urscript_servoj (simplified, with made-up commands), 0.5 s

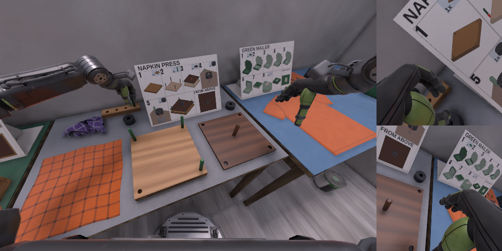R joints 61 72 -28 123 75 -97 40, 418 -334 228, 0 1 -100, 100 -1 0, 96, tips 15 -12 123, 21 106 124, 4 106 125, -13 107 122, -28 104 102. L joints 105 53 -105 93 73 -58 47, 589 272 138, 1 -2 -100, -100 0 -1, 30, tips 15 -25 124, 24 -70 125, 7 -70 125, -10 -40 66, -21 -40 59. Torso joints 332. Base. Head 0 48. Camera 98 -2 503, 67 0 -74, 0 -100 0
right: servoj([1.0707, 1.2570, -0.4863, 2.1400, 1.3036, -1.6892, 0.7027])
right: rq_move(0)
right: set_thumb([0.015, -0.012, 0.123])
right: set_index([0.021, 0.106, 0.124])
right: set_middle([0.004, 0.106, 0.125])
right: set_ring([-0.013, 0.107, 0.122])
right: set_little([-0.028, 0.104, 0.102])
left: servoj([1.8335, 0.9200, -1.8274, 1.6185, 1.2734, -1.0138, 0.8229])
left: rq_move(175)
left: set_thumb([0.015, -0.025, 0.124])
left: set_index([0.024, -0.070, 0.125])
left: set_middle([0.007, -0.070, 0.125])
left: set_ring([-0.010, -0.040, 0.066])
left: set_little([-0.021, -0.040, 0.059])
set_torso([0.332])
set_base([0.000, 0.000, 0.0000])
set_head([0.0017, 0.8362])

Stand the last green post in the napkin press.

right: servoj([1.0703, 1.2573, -0.4864, 2.1411, 1.3038, -1.6893, 0.7035])
left: servoj([1.7150, 0.7021, -1.7308, 0.9963, 1.4978, -0.9469, 0.3556])
left: set_little([-0.022, -0.040, 0.060])
set_base([0.000, 0.000, 0.0001])
